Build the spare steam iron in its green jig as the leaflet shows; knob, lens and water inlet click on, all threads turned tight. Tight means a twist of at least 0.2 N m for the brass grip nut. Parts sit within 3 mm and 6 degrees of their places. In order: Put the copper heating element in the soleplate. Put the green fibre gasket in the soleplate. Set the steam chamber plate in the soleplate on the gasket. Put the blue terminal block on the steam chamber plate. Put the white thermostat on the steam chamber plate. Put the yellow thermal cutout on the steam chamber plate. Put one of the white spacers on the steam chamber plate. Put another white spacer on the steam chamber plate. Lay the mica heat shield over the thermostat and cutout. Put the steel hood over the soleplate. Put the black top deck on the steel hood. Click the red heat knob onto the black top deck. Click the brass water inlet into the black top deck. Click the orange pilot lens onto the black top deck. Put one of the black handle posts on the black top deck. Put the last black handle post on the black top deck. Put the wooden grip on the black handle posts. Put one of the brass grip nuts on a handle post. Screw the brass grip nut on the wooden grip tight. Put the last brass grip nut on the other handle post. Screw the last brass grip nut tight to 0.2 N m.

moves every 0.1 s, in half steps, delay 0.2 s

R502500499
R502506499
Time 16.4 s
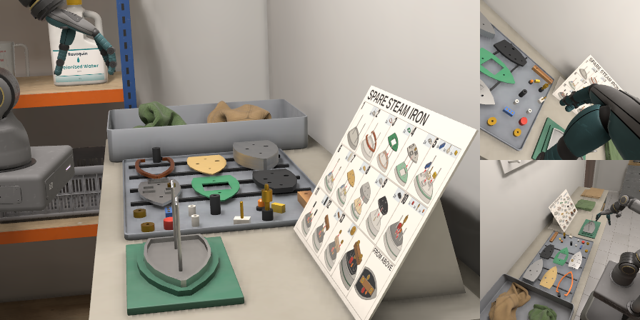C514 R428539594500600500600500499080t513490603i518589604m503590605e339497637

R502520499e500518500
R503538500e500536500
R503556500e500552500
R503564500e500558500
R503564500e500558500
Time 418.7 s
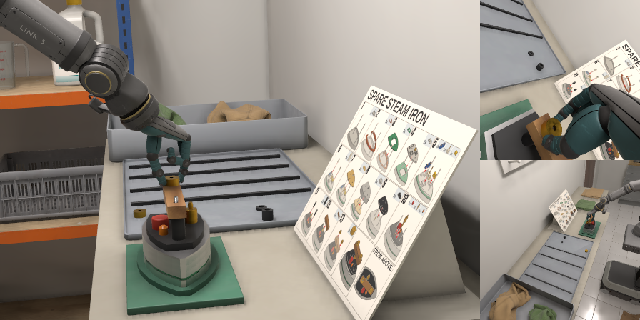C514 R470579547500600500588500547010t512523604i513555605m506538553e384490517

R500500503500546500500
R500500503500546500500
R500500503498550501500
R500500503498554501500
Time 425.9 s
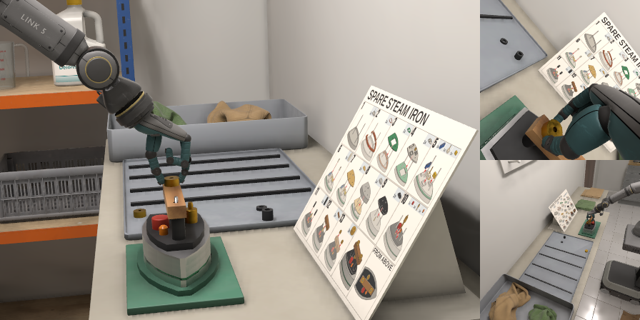C514 R470579548500600500598500517011t512522604i513554605m506537554e381489525

R502500499498566501500
R502500499498576501500
R502500499497590500500
R500500500499602498500
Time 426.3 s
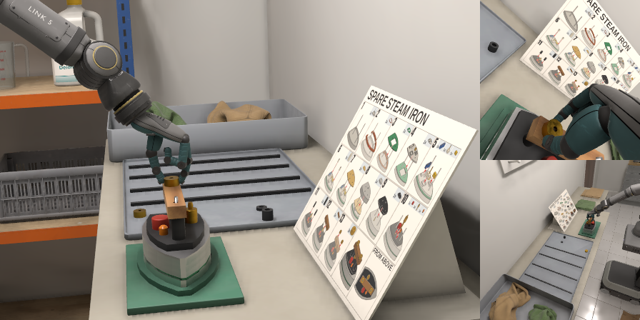C514 R470579548499600501598501481011t512523604i513555605m506537553e380490534

R500500500499616498500
R500500500499626498500t503512497m500501499
R500500500497636500500
R500500500498640501500
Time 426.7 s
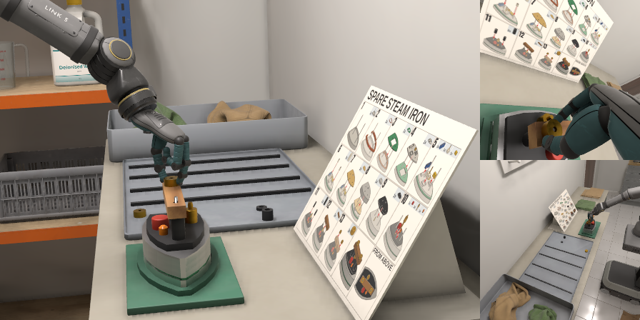C514 R470579548500600501571501429011t512522604i513554605m506538553e383495544

R500500500500640500500
R498500501500640500500
R498502501501640502500
R500502503501642502500
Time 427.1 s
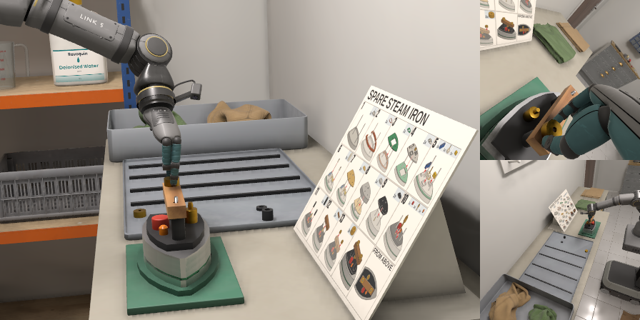C514 R470579548500600500512500401011t512522604i513555605m506538552e391503553

R500502503501634502500
R501500502501620502500
R500500500502598503500
R500500500502574503500e549542456
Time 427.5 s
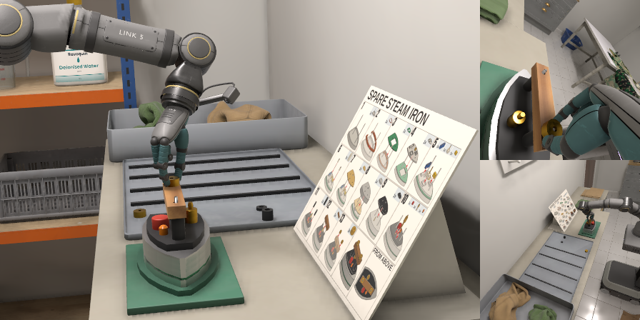C514 R470579548501600499435500424011t512523604i513555606m506538552e409521553

R500500500503550500500
R501500502503528500500t505512497
R501500502503514500500
hold
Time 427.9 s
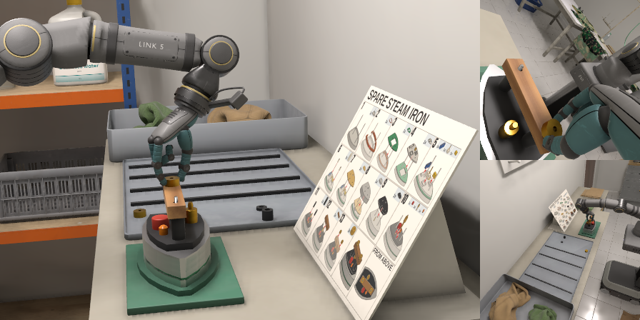C514 R470579548500600499414500450011t511523604i513555606m506538552e415526548

hold
hold
R500500500500500500500
hold
hold
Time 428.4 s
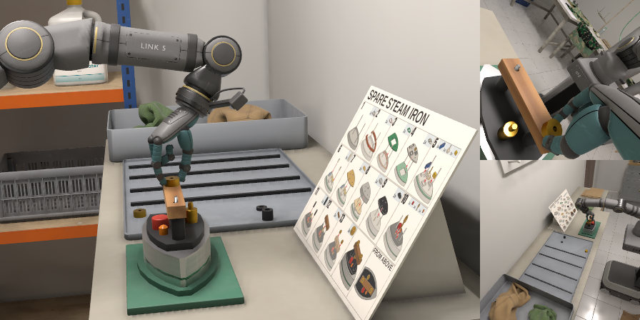C514 R470579548500600499412499452011t512523604i513555606m506538552e415527547

hold
R500500500503494500500t505510497i501488496
R501498502503488500500t502504499i500495499
R501498502503476500500t500499500i500501500
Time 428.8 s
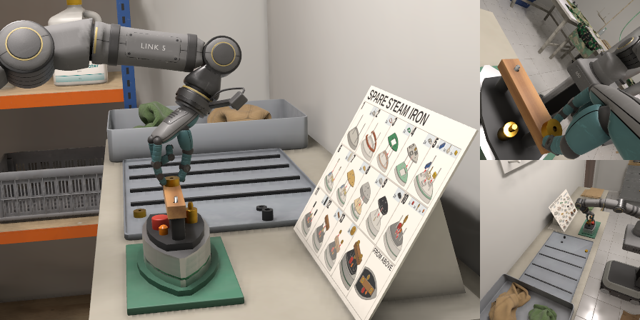C514 R470579548500600498413499451012t512522604i513555606m506538552e415527548

R501498502503462500500i500501500
R500498500503442500500t500498500i500501500
R500498500503422500500t500497500i500501500
R500498497503398500500t500495500i500504500
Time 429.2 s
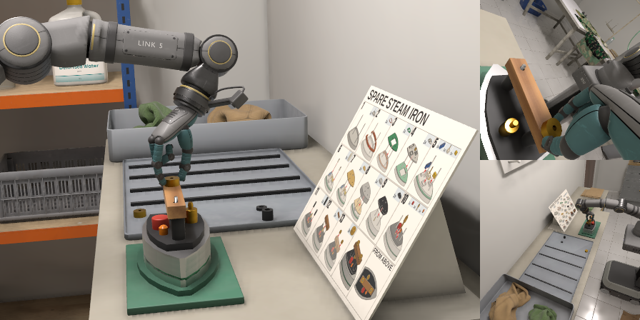C514 R470579548500600499420499440014t512522604i513558606m506538552e414526549

R500498497500378500500i500505499m500499504
R499498498500364500500t501498500i500503499m500498506
R499498498500356500500m500499507
R499498498500354500500m499500505
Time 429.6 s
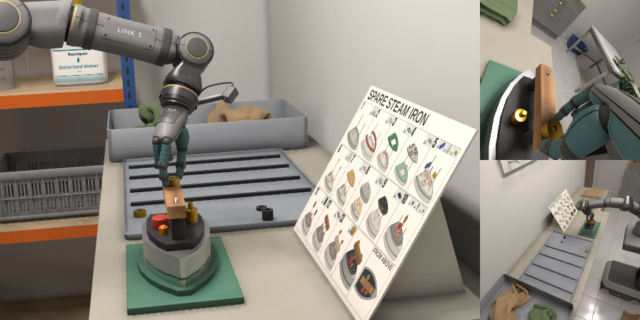C514 R470579548500600500472500404020t512517604i513562605m506537556e401512554

R499500498500354500500m499500504
R498500501500356500500
R498502501500356500500
R498500501500356500500
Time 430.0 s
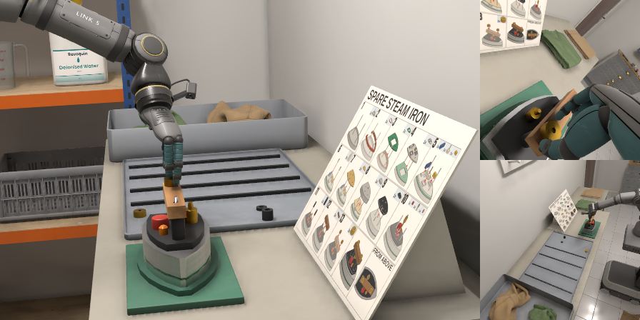C514 R470579547500600500540500408020t513517604i513562605m505537561e390501551

R498500501502358499500
R498500501502374499500
R500498500502394499500
R502498499502410499500
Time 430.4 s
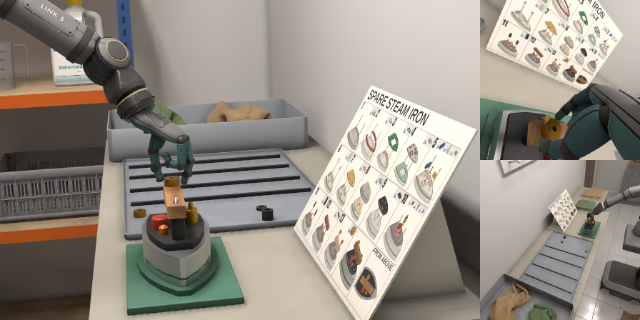C514 R469579548499600500596501471020t513517604i513562605m505536562e380490535

R503498498502418499500
R505498496500422497500
R505498496500422497500
R503496498500422497500
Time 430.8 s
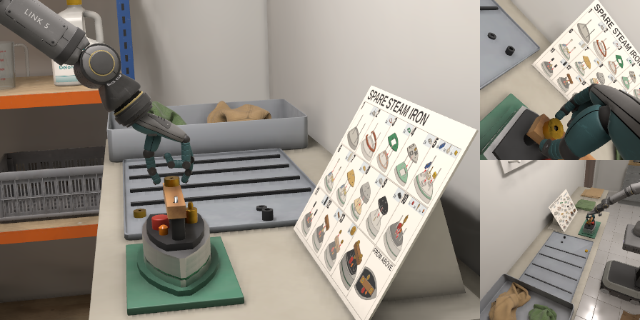C514 R469579548498600500599502513020t513517604i513562605m505536562e380489528

R504496499502416499500
R503494500502408499500
R503496500503410500500
R503496500503418500500
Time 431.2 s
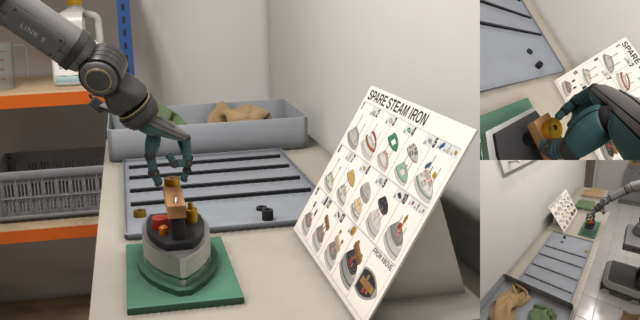C514 R470579548499600499581501558020t513517604i513562605m505536562e386491516

R503498498508436507500
R505500496512450516500
R506502495518464526500
R506502495520472535500
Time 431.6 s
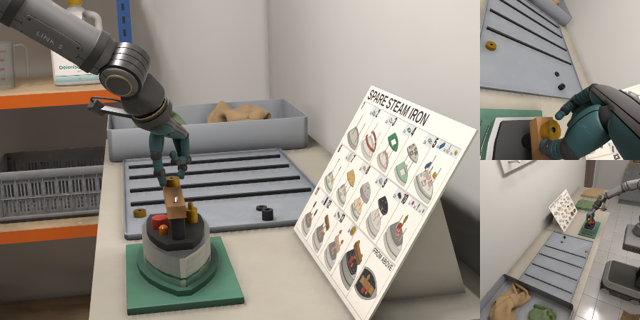C514 R470579548498600501555501583020t513517604i513562605m505536562e391494510

R506502495521480542500
R508502497520486545500
R508504497520488548500
R508504497520490548500
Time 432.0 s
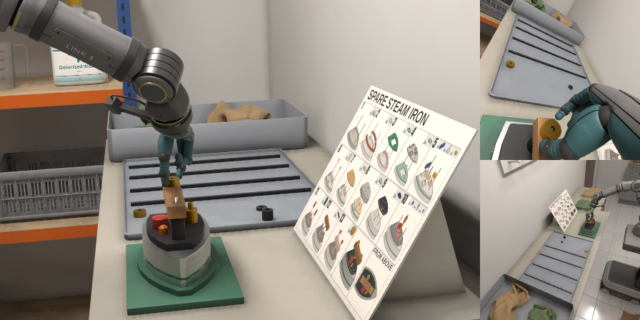C514 R470579548475596511541500591020t513517604i513562605m505536562e403503505

R506506495520492548500
R506506498520494548500
R506506498519496546500
R506506498516496543500
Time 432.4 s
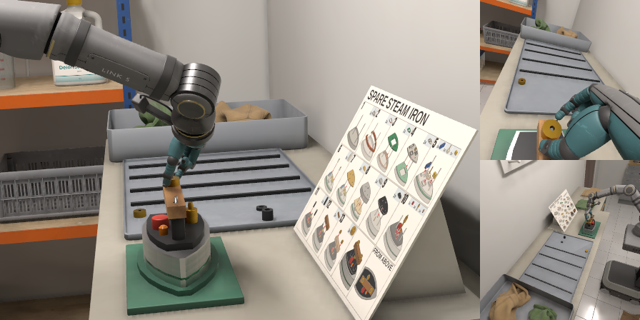C514 R471579548451585519536500593020t513517604i513562605m505536562e413515504

R503504498514498537500
R503504498511500530500
R502502499508500519500
hold
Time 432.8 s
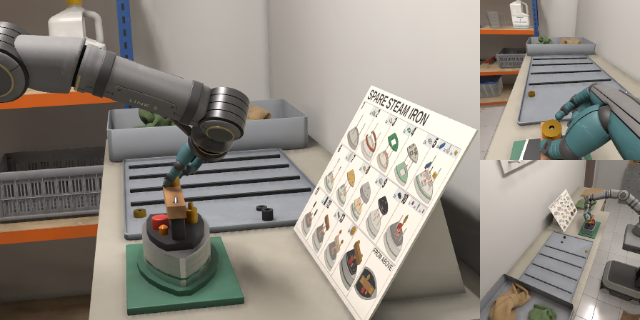C514 R471580547433570525535500594020t513517604i513562605m505536562e420527505

hold
hold
hold
Rt500503500i499497500
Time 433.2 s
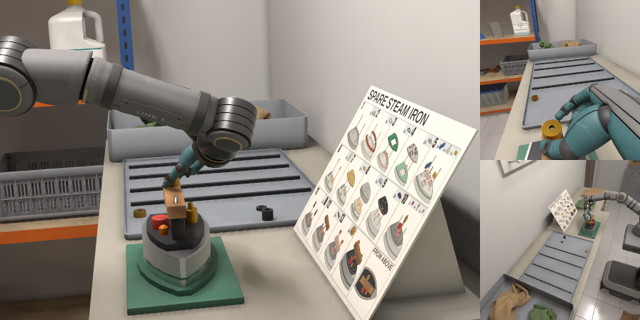C514 R471580548430567526535500594020t513517604i513562605m505536562e421530505

Rt500504500i499496500
Rt500504500i500496500
Rt500504500i500496500
Rt500499500i500496500
Ri500496500
Ri500496500
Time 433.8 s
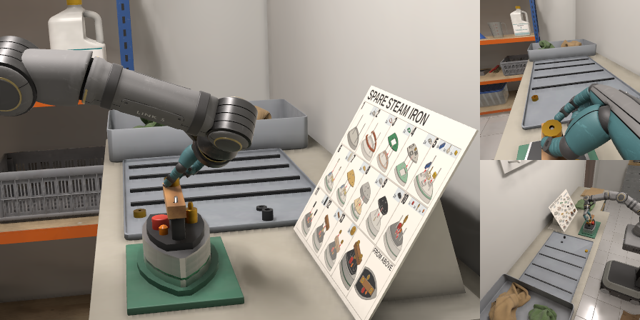C514 R471580547430567526535500594014t513521604i513558605m505536562e421530505

Rt500503500
Rt502523493i503480492m500500499
Rt504533487i506470485m501500497
Rt503527490i505475489
Rt504528488i505473487m500500497
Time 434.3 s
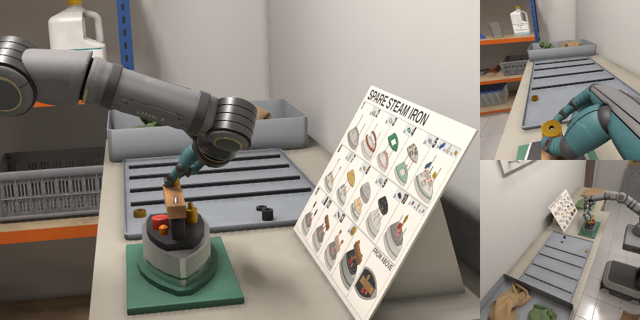C514 R471580548430567526535500594011t513522604i513555605m505536562e421530505

Rt505532485i506470484m500500497
Rt506536482i507466480
Rt507538478i508463475m500500497
R496498501500504500500t507539476i508461473
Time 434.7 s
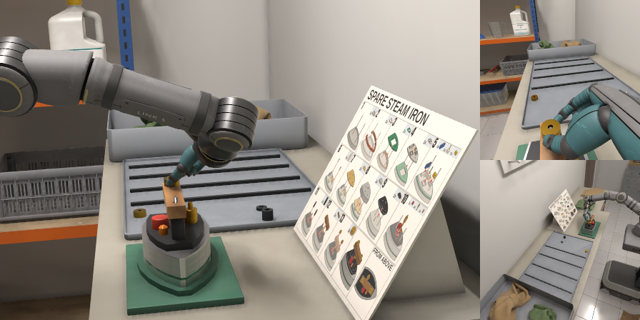C514 R471580547430567526535500594007t512525603i513553604m505536557e421530505

R494500502501508502500i508463474m500500498
R491500502501514502500t508537477i508465475m500501498
R491500502501520502500
R490502500500528500500
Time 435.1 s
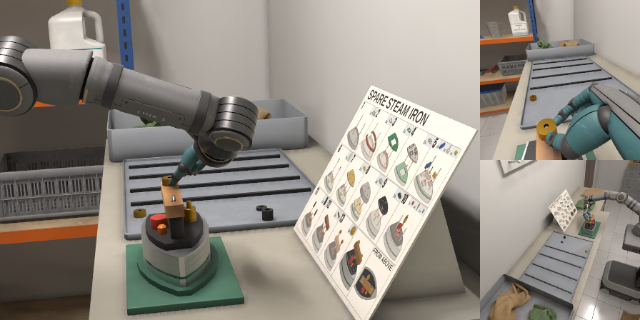C514 R472579547431567528537500593000t511530602i514548603m506537555e420529504

R490502500500536500500
R488502501500540500500
R488502501501544502500
R488504501501546502500t508532479i507468476m500500499
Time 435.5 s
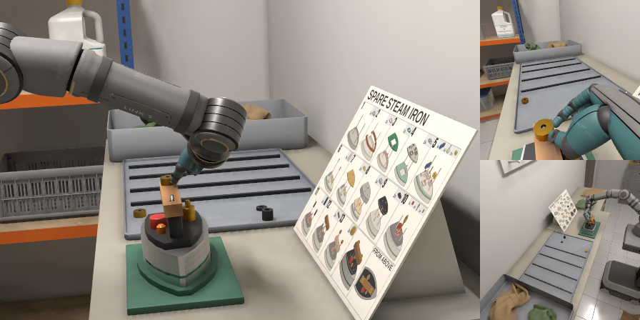C514 R472579547435567536549500587000t510531601i514548603m506537553e417524501

R487504503501548502500
R489502499500550500500t508517490i503483489
R489500493500550500500t507507497i501495498m500500501
R491500495500540500500t506502500i500499501
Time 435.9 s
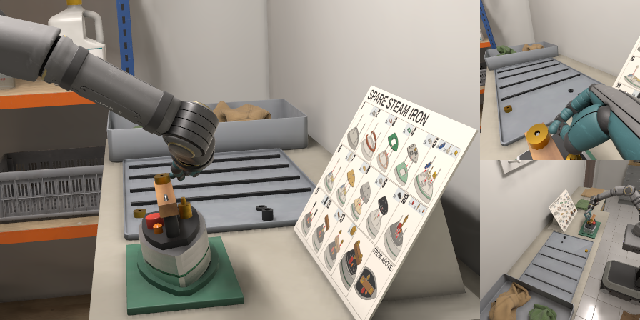C514 R471580548445567551568500573000t509546594i517532594m506538553e411515498

Rt505499501i499502502m500500501
Rt505496503i499504503m500500502
Rt505492504i499507504m500499502
Rt504486506i499513506m500500499
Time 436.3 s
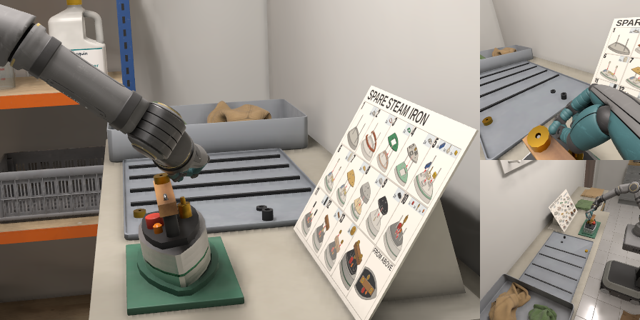C514 R471579547458567562583500556000t509544596i516534597m506538554e404508496

R500498500t503482507i498518508m500499508
hold
Ri499512504
R494500502
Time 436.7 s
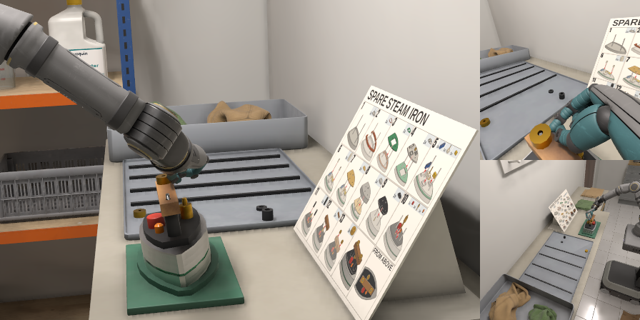C514 R472579547460567563584500554000t508539599i515547604m506536559e404508496

Ri499501500
Rt503490504
Rt502493504
R494494502t503494504i499500500
R492486503t503495504
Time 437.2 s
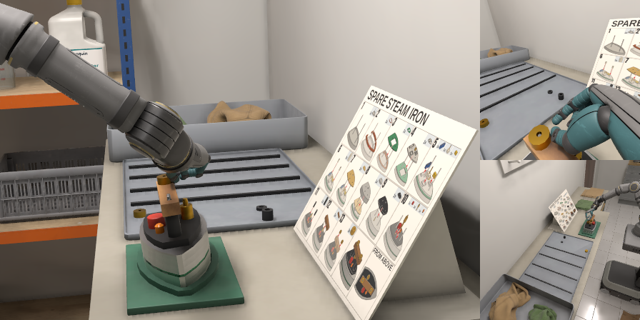C514 R472579546460567563584500554000t510537601i513554606m506536563e404508496

R492480503t503495504
R492476503t504497503
R495480504t504498503
Rt506508496i503483494m500500499
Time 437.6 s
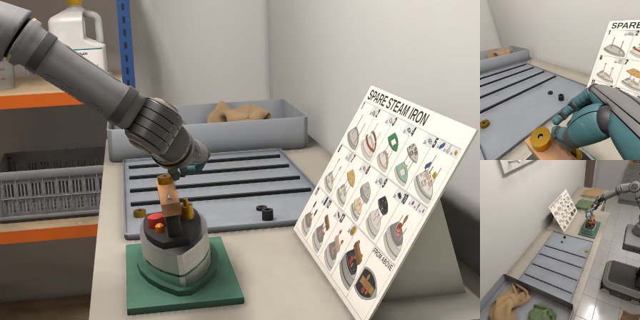C514 R472577546460567563584500554000t509540602i513554606m506536563e403507496

Rt506527483i507467483m500500497
Rt508538468i510460469
Rt499496502i499502502m500500501
Rt501494502i500501502
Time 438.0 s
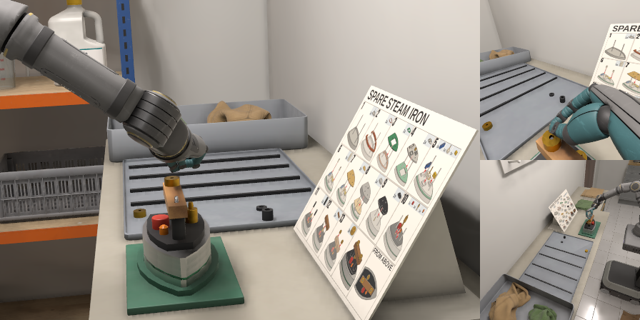C514 R471575547459567562584500555000t513541602i514547604m506536561e402506497

Rt504480503i498513503
Rt504478501i499515501
Rt502480500i499514500
Rt501488500
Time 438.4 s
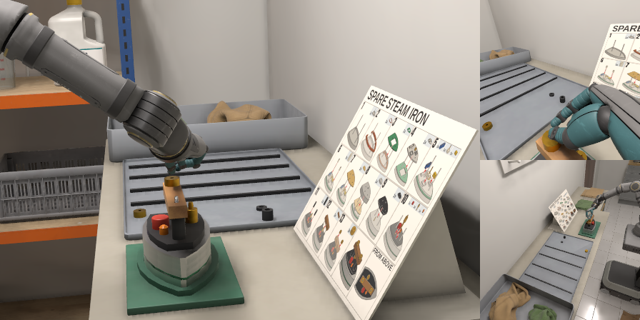C514 R471575547459567562584500555004t511528604i513554606m506536562e402506497

hold
hold
Rt500500501
hold
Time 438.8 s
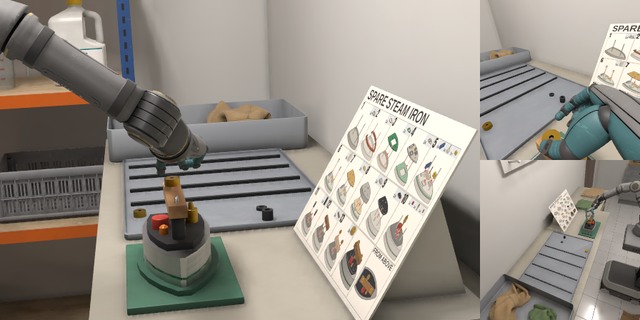C514 R471575547459567562584500555021t512516604i513563606m506536562e402506497

Ri500499500
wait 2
R500502500501498502500
R498504501504494502500
R498506501507490505500
R498508501509488505500
R498512501511486507500
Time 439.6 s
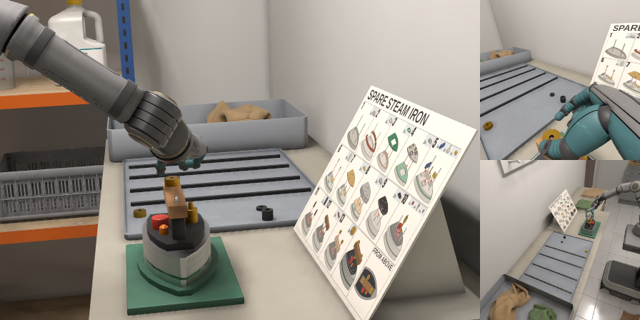C514 R471575547458566563583500556020t512517605i513562606m506536562e403508496

R498516501509486508500
R500518500509486508500
R502518499508488507500
R502516499508490507500
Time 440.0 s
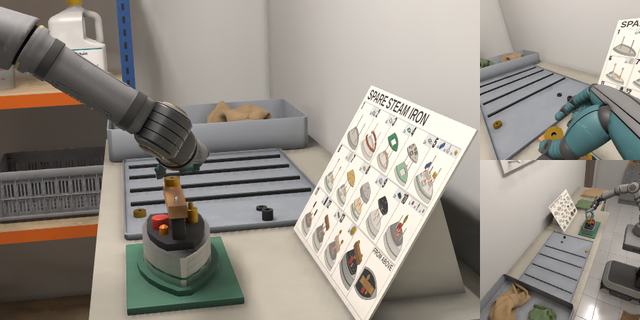C514 R470577547451561562578500562020t512517605i513562606m506536562e407512495

R502512499
R500508500504496505500
hold
hold
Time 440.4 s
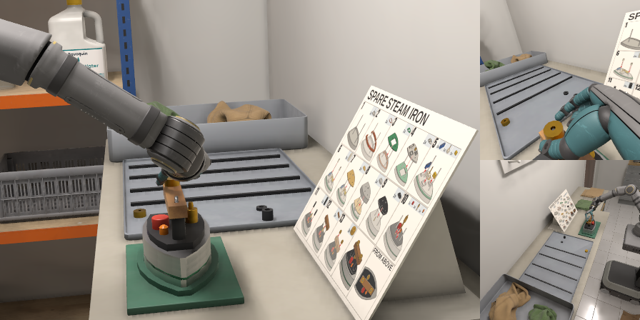C514 R470579547446557562575500566020t512517605i513562606m506536562e410516495

hold
Rt501503500i500496500
Rt501505500i500494500
Rt500505500i500494500
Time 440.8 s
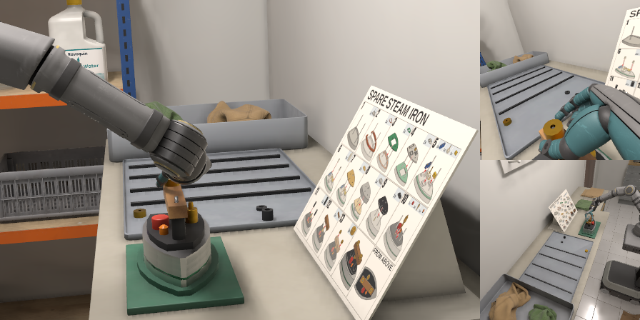C514 R470580547444556562575500567020t512517605i513562606m506536562e410517495

Rt500505500i500494500
Rt500505500i500499500
Rt501504499i501494498
Rt501514496i502483495m500500498
Rt502524491i504474489m500500497
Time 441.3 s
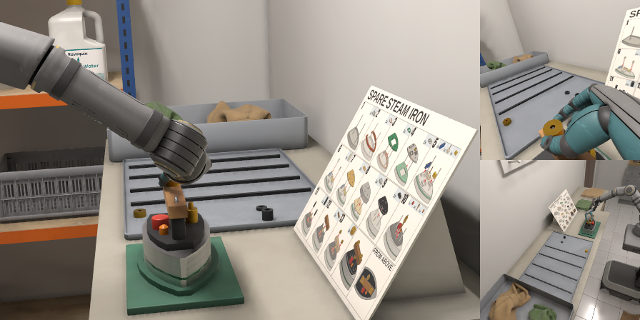C514 R470580547445556562575500567011t513522605i513556606m506536562e410517495

Rt503527489i505472487
Rt503527489i504472487m500500497
R502498499m500500497
Ri504472487
Rm500500497
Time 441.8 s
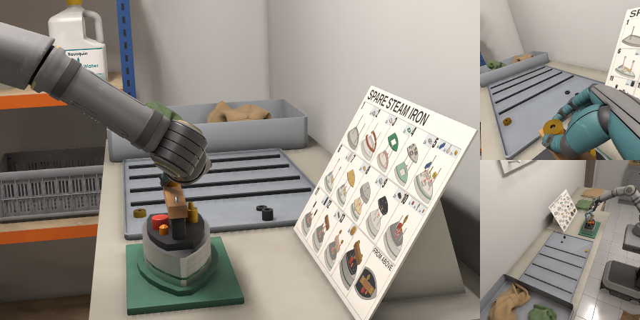C514 R470580547444556562575501567009t513524604i514555605m506537559e410517495

R502498499502504499500
R500498497502506499500
R500498497502512499500t504527489m500500498
R500500497500516500500
R499500496500524500500
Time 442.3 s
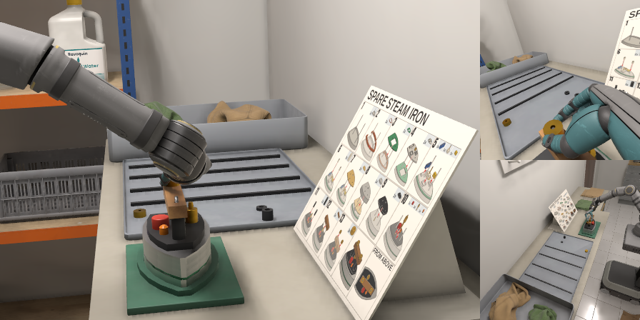C514 R470580547446556563576500565009t512524604i513554605m506537555e410516494

R498500497500528500500m500501499
R498500497500532500500
R498500497500534500500
R496500495500534500500
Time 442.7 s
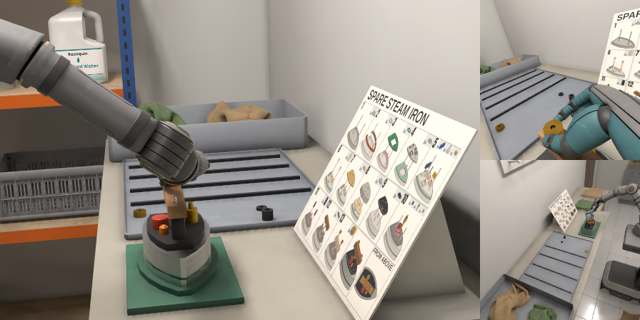C514 R470580547454556569583500556009t512524604i513554605m506537553e406512493

R496500495500530500500
R498500497500526500500
R498500497500520500500
hold
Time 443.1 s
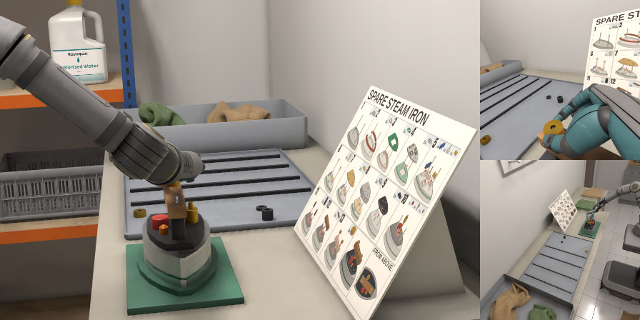C514 R470580547465555575591500542009t512524604i513555605m506538553e402509492

hold
hold
R502500499500502500500
hold
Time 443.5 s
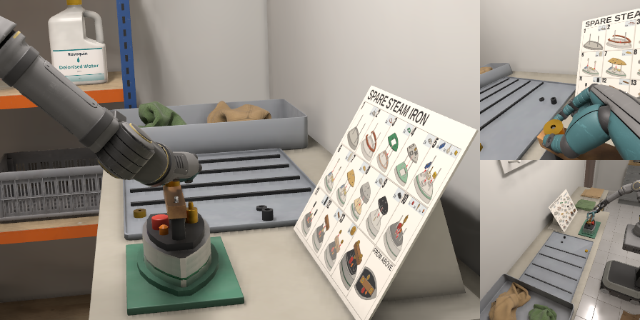C514 R470580547471556578594500535009t512524604i513555605m506538553e400507492

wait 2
R500500497500506500500
R500500497500510500500
R499498498500516500500
R499498498500522500500t505527489
R498498497500528500500
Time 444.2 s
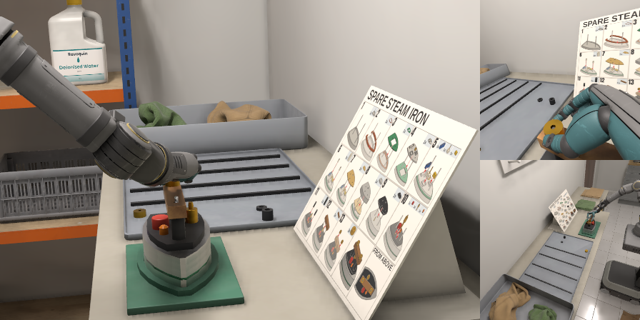C514 R470580547474556579595500531009t512524604i513555605m506538553e398506492

R498498497500534500500
R496500498500536500500
R496500498500534500500
R496500498500530500500
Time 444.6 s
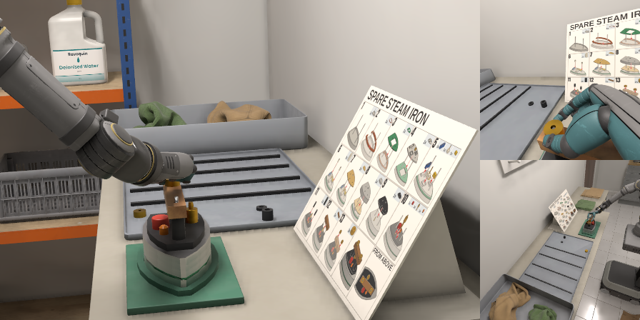C514 R470580547487556582599500515009t512524604i513555605m506538553e394503491

R496500498498524501500
hold
hold
R500500497500504500500t507526489
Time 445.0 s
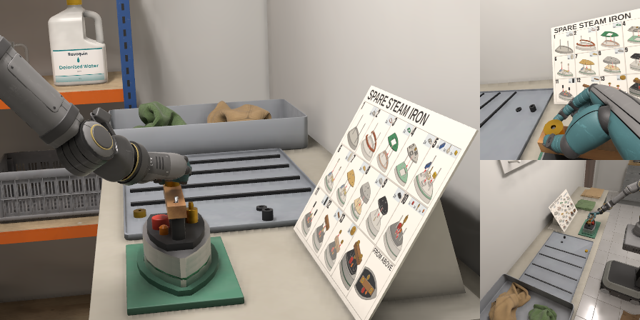C514 R470580547498556583600500502009t511524604i513555605m506538553e391501491

hold
hold
hold
Rt504520493i503478492
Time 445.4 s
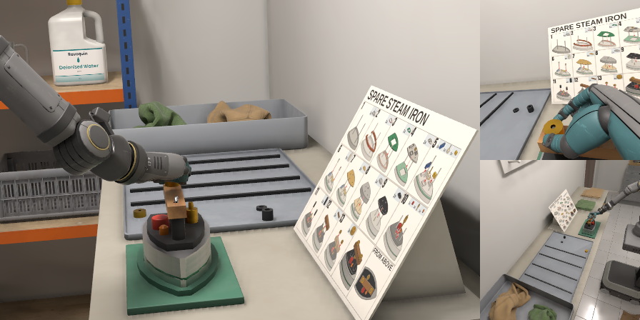C514 R470580547500556583600500500009t512524604i513555606m506538553e391501491

Rt502507498i501492498
Rt500499500i501500500
Rt500499500i500501500
Rt500498500i500501500
Rt500498500i500501500
Rt500495500i500505499m500500501
Ri500505499m500499505
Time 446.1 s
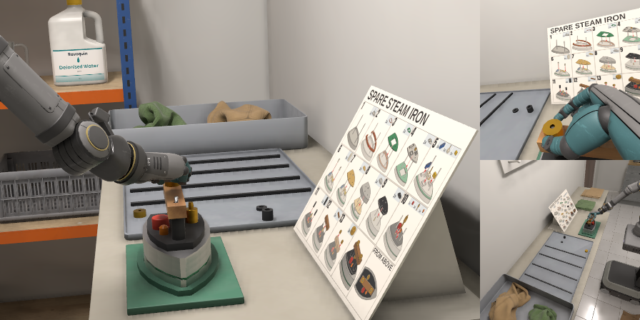C514 R470580547500556583600500500014t512522604i513558606m506538553e390501491

Rt501497500i500503499m500499506
Rm500499506
Ri500499500m499500504
Rm499500503
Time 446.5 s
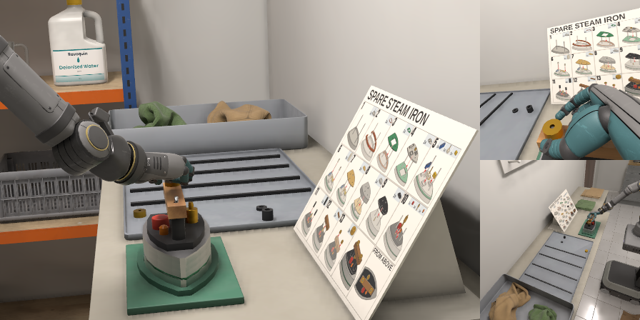C514 R470580547500556583600500500019t513518604i513562605m506536559e390500491

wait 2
Rt500504500i500496500
hold
Rt500504500i500496500
Rt500503500i500496500
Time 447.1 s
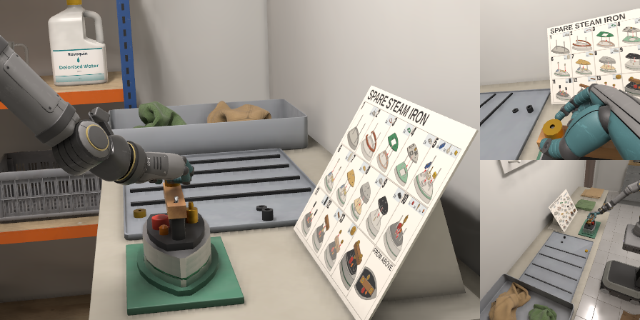C514 R470580547500556583600500500015t513520604i513559605m505536562e390500491

Rt500503500i500496500
Rt500501500i500501500
Rt500509498i501490498
R501500502t502520493i503479492m500500498
Rt503528488i505471487m500500497
hold
Rt504528489i505472488m500500497
hold
